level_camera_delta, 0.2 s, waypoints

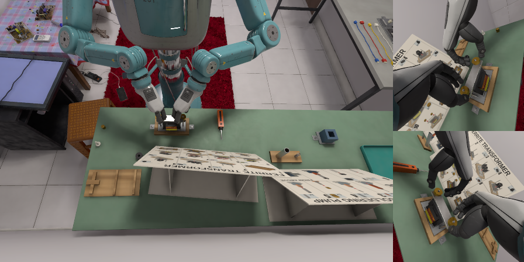R -113 646 370, -1 100 0, 49 1 -87, 29, tips 15 24 124, 24 69 126, 6 69 125. L -17 645 372, 0 100 0, 56 0 83, 29, tips 15 -25 124, 24 -69 125, 6 -69 125. Base. Camera 1558, 5 90 42, 100 -6 0

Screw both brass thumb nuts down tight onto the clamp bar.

R500500500500443499499t500500500i500500500m500500500 L500500499500443500501t500500500i500500500m500500500 B500500500
